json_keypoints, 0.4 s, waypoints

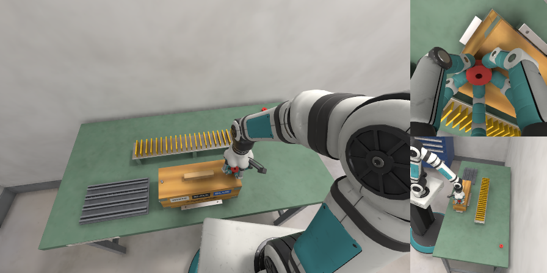R 384 116 157, 0 0 -100, 4 100 0, 28, tips 0 -21 146, 20 -7 146, 13 19 147, -12 18 146, -20 -7 147. Base. Camera 16 196 826, 61 7 -79, 12 -99 0
{"arm": {"points": [383.6, 116.2, 277.0, 383.0, 92.1, 157.0, 384.9, 140.2, 157.0], "thumb": [0.0, -21.3, 146.3], "index": [20.2, -6.8, 146.1], "middle": [13.4, 18.7, 146.5], "ring": [-12.4, 17.9, 146.2], "little": [-20.2, -6.7, 146.9]}, "base": [0.0, 0.0, 0.000]}

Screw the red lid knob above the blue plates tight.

{"arm": {"points": [383.8, 116.5, 277.2, 370.9, 105.8, 157.2, 397.0, 127.1, 157.2], "thumb": [0.0, -12.6, 142.0], "index": [9.2, -2.6, 140.2], "middle": [5.3, 8.2, 140.1], "ring": [-6.8, 7.8, 140.9], "little": [-6.5, -2.8, 140.3]}, "base": [-0.1, 0.2, 0.000]}
